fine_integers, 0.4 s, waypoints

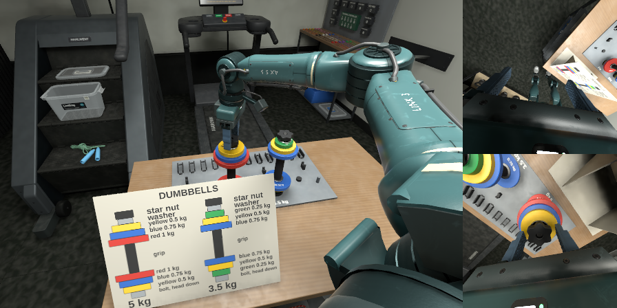R 545 -378 270, 1 1 -100, -57 82 0, 60. L 547 180 496, 0 0 -100, 0 -100 0, 110. Base. Head -36 39. Camera 98 -51 658, 63 -46 -63, -59 -81 0
54483,-37765,26984,-9422,29827,45,5978,54685,17963,49599,31415,-6,-3,11000,0,0,0,-6326,6766

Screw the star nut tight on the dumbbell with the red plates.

54462,-37797,26992,-13311,28261,-9,5978,54691,17964,49595,31415,-7,-9,11000,-3,-14,3,-6331,6766
